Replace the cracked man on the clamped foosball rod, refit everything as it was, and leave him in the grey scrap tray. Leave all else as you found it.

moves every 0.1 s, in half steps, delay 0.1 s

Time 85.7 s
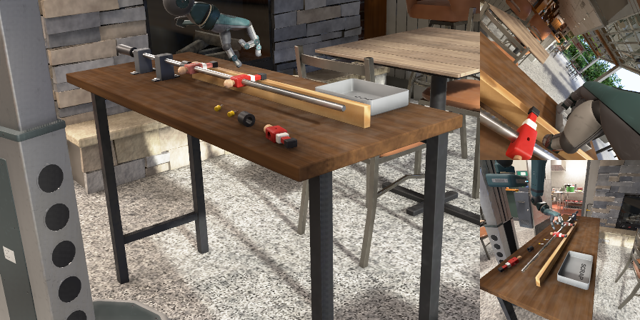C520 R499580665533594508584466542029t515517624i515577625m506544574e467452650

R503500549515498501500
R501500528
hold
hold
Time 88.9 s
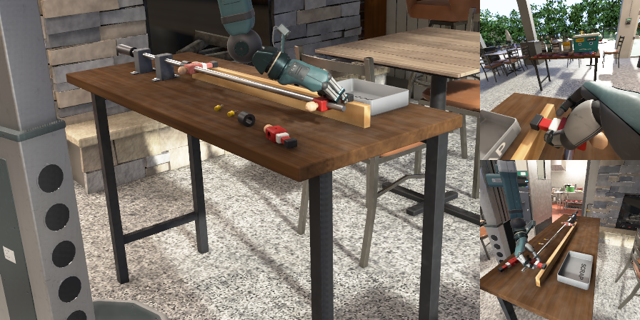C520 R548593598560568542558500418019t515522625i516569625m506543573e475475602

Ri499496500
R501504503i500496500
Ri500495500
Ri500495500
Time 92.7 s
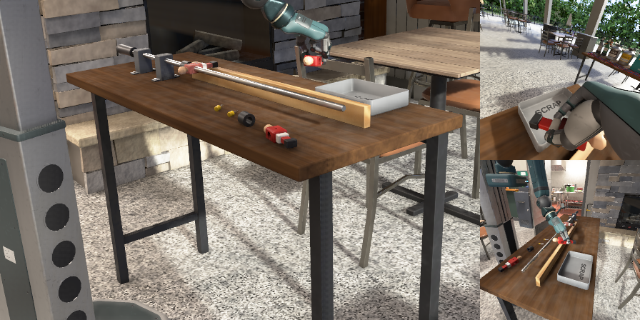C520 R542580654517589542594499465013t515524624i516560626m507545563e472453634

R467500628495472503500
R467500628495470503500
R467512626493470502500
R470528618493472502500
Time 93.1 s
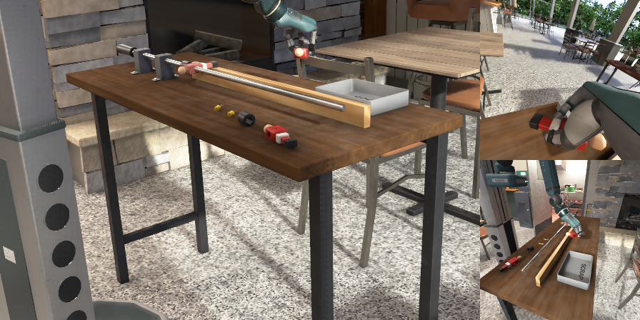C520 R535580679507591541599499485013t515524625i516560625m507545563e468454648

R477554591496480501500
R485574560497486501500
R489576532497492501500
R494562519498494499500
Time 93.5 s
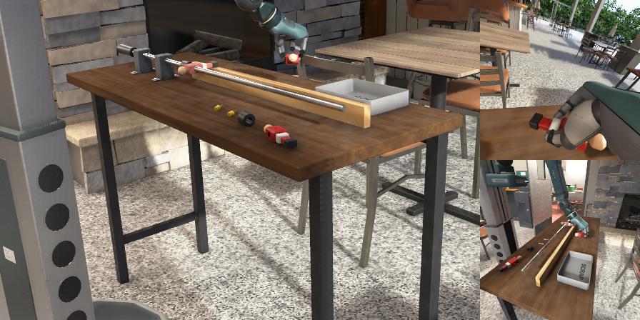C520 R531593696500592538600500499013t515524625i516560625m507545563e467468656

R497546510
R499536504t502509498i501492497
R500532500500500500500t501506499i500495499
R500530500t501504499i500497499m500500501
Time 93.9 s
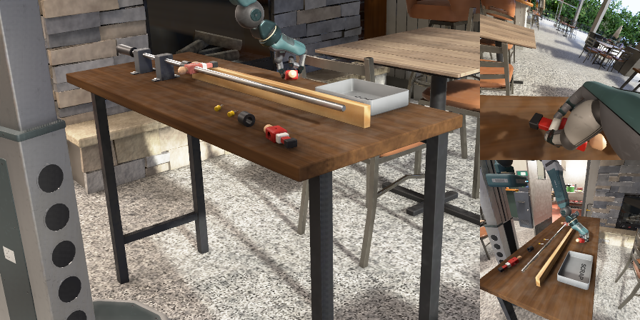C520 R530602698500593538600500501013t515524624i516560625m507545563e467476657

R500518500t500501500i500498500
Rt499499500i501500500m500500499
R501500498t499497500i500502500m500500499
Rt499495500i500504500
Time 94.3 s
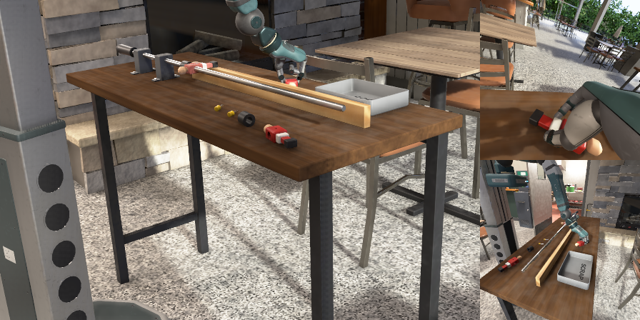C520 R530605698500593538600500501015t515522625i516561626m507545563e467479657

Rt500488499i500518499m500500504
R500500500t500493500i500516500m500499504
Rt500498500i499511500m500499509
Rm500499507
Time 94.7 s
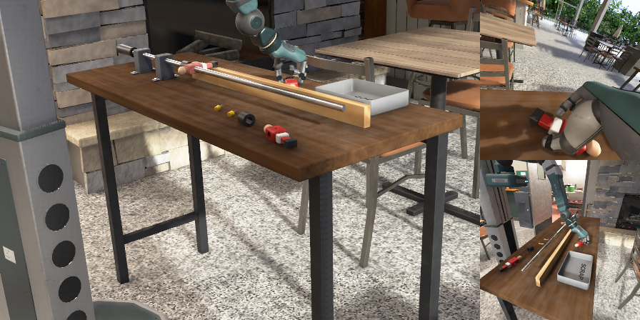C520 R530605698500593537600500501032t515513624i516577625m507544566e467479657

Rt500503500m500500506
Rm500500503
Rm500500502
hold
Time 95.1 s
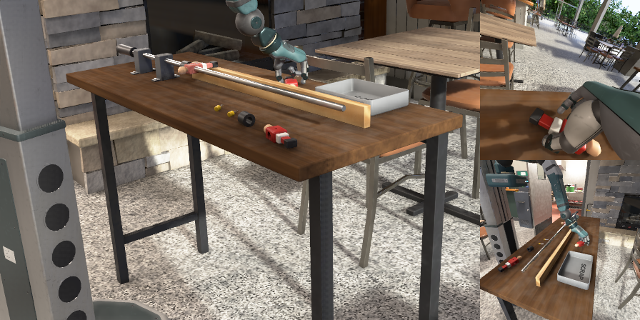C520 R530605698500593537600500501029t515516624i515578626m507543574e467479657

hold
R499474491
R496444486499500497500
R486414491497496495500
R471402505494488492500
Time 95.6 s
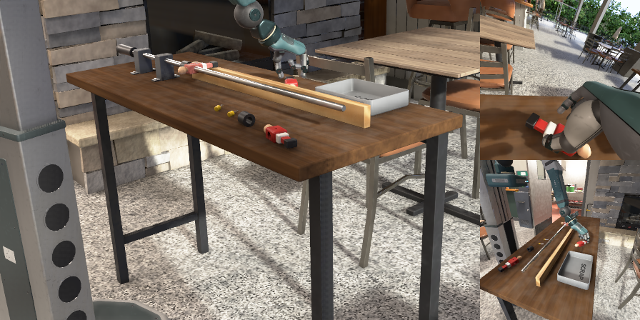C520 R529595696501593537600498502029t515516624i515578626m507543574e467468656

R441408527492476485500
R412428545490466480500
R389460556488460477500
R379486562488456477500
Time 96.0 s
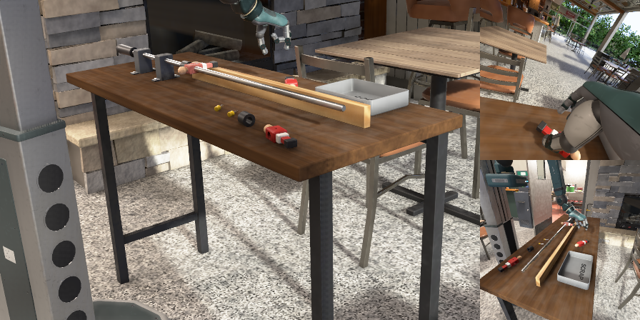C520 R514580703506595532596486524029t515516624i515578626m507543574e461452662

R371500565489456475500
R371504565491454476500
R371504565493454475500
R375504562493456475500
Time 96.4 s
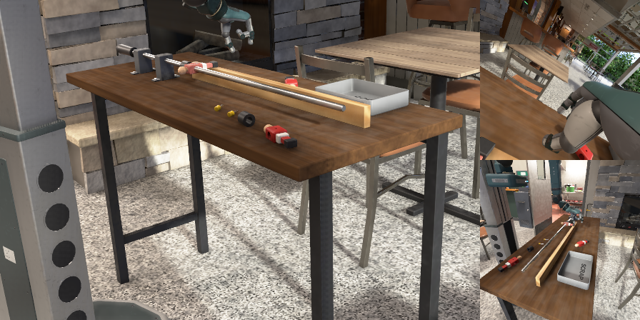C520 R488580715514595528580472554029t515516624i515578626m507543574e452451674

R385502555495460477500
R400502548496464480500
R422502538499472485500
R443502528499480489500
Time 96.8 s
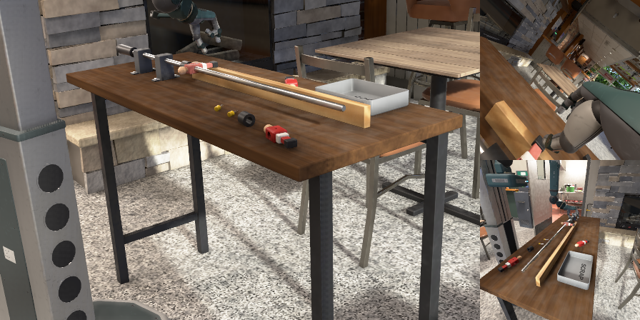C520 R469580724521593529558464573029t515516624i515578626m507543574e442453683

R469500517
R487500508501496498500
hold
hold
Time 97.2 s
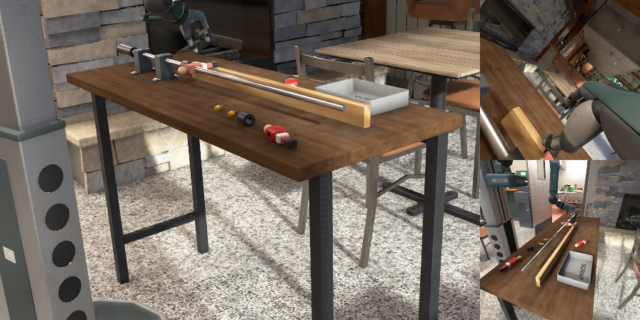C520 R465580726522593530554462575029t515516624i515578626m507543574e440454685

R500522500
R500544500
R502550494499502502500
R506540487501504503500
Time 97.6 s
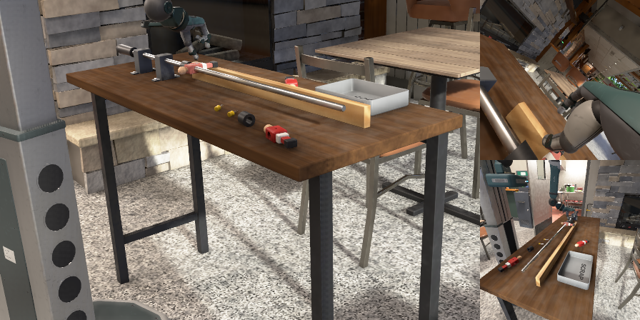C520 R465587726522593530554463575029t515516624i515578626m507543574e441461686

R514520475503508503500
R521506463504514506500
R529498450506518508500
R537496438508522509500
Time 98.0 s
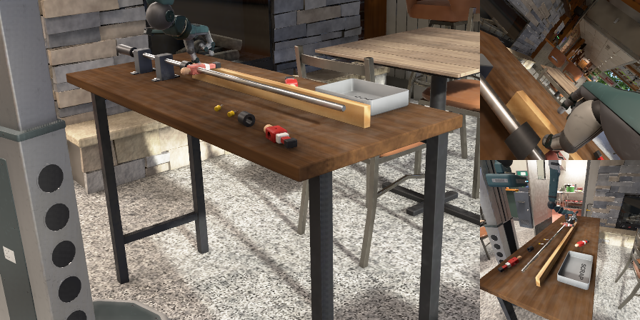C520 R469590719521593531562463569029t515516624i515578626m507543574e445464683

R549498426509528511500
R559500414511534512500
R565502410513538513500
R564502405513538513500
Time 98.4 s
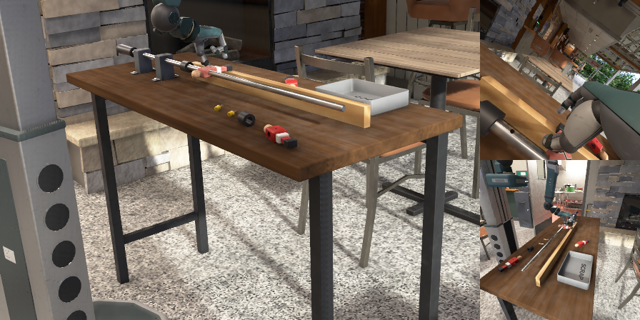C520 R480590703520592534579464549029t515516624i515578626m507543574e455464674

R564500405513538511500
R564500405513538511500
R563502405514538509500
R561502404514538509500
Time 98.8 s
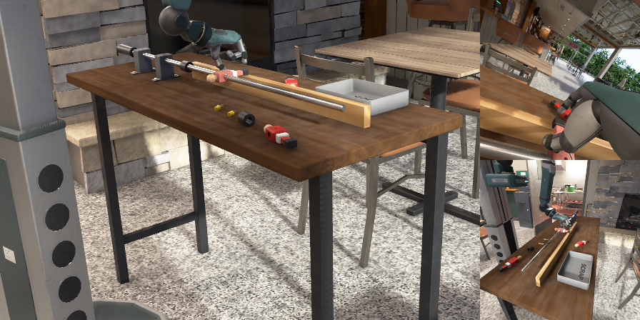C520 R492590684523590537592468522029t515516624i515578626m507543574e465465661

R561502402516538507500
R561502402516538507500
R559504402516538507500
R557504401516538507500
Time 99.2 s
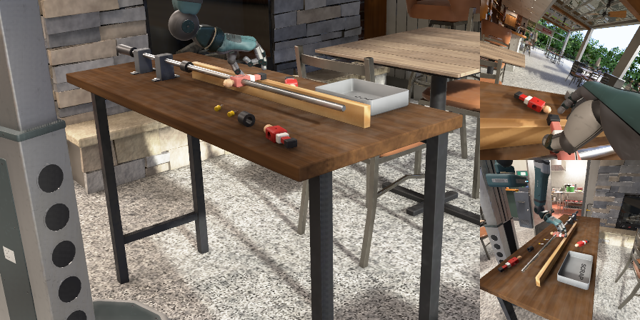C520 R505590665528587541596472493029t515516624i515578626m507543574e471466646

R557504401517538506500
R557502401516536503500
R556502400516536503500
R556504400518536504500
